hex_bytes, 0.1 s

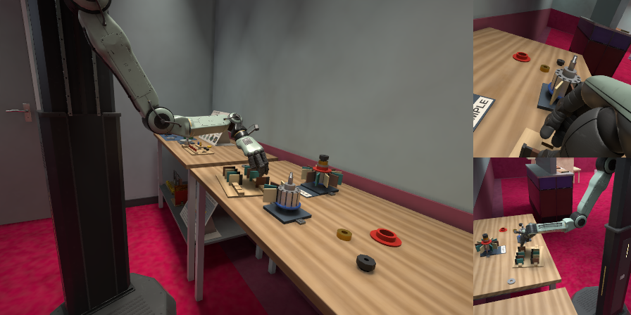R 126 288 934, 37 93 -4, 27 -14 -95, 14, tips 20 40 148, 30 73 150, 8 73 150, -13 48 80. Base. Camera 372, 1 24 97, 100 -6 0

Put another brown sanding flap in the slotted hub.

7D87F687A800800800E21800800800800800800800800800800800800800800800
